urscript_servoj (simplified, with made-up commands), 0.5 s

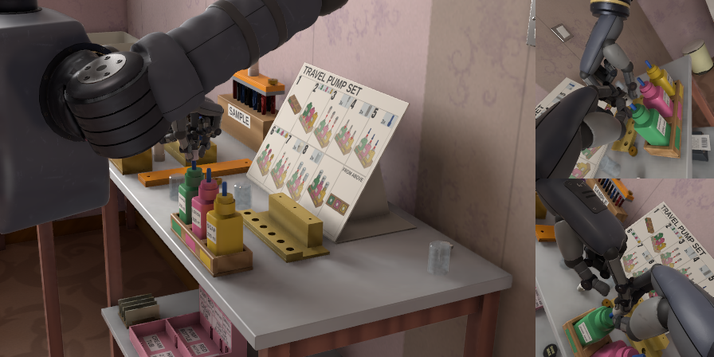R joints 115 10 -112 131 -129 73 -64, 393 51 982, 12 6 -99, 94 31 13, 9, tips 15 32 124, 24 57 125, 5 56 125, -10 43 56, -22 42 51. L joints 76 72 -89 129 116 -30 -43, 391 116 967, 8 -38 -92, -21 90 -39, 0, tips 33 -78 95, 29 -115 120, 5 -40 64, -10 -38 59, -22 -37 55. Torso joints 675. Base. Camera -430 -1013 1413, 65 68 -34, 73 -68 1
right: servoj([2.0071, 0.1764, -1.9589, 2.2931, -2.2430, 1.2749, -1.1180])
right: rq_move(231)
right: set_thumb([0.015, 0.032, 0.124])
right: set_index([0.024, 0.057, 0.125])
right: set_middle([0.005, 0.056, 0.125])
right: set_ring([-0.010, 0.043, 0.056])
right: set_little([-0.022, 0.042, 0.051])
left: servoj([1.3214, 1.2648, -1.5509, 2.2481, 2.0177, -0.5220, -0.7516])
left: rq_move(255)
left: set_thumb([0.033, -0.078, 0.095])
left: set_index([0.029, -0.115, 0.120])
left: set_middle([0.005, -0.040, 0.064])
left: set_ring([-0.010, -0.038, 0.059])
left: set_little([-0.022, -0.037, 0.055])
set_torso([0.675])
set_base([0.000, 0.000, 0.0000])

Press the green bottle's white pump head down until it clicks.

right: servoj([1.9969, 0.1784, -1.9679, 2.2894, -2.2516, 1.2671, -1.1181])
right: rq_move(255)
right: set_thumb([0.015, 0.046, 0.120])
right: set_index([0.022, 0.050, 0.123])
right: set_middle([0.005, 0.050, 0.123])
right: set_little([-0.021, 0.042, 0.051])
left: servoj([1.3136, 1.2646, -1.5601, 2.2410, 2.0027, -0.5295, -0.7549])
left: set_index([0.028, -0.101, 0.124])
left: set_middle([0.005, -0.041, 0.064])
left: set_little([-0.022, -0.038, 0.055])
set_base([0.000, 0.000, -0.0001])
